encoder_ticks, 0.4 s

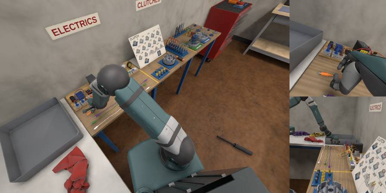R joints -38 46 106 -17 32, 523 406 895, -5 37 -93, 97 22 4, 8, tips 18 31 106, 18 63 108, 6 44 74. Torso joints 687. Base. Camera 10 151 1629, 56 -18 -81, -30 -95 0
1612,2577,3258,1854,2417,8,18,31,106,18,63,108,6,44,74,687,0,0,2048

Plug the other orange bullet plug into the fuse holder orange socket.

1584,2659,3188,1844,2415,8,18,31,106,18,63,107,6,43,73,687,0,0,2048
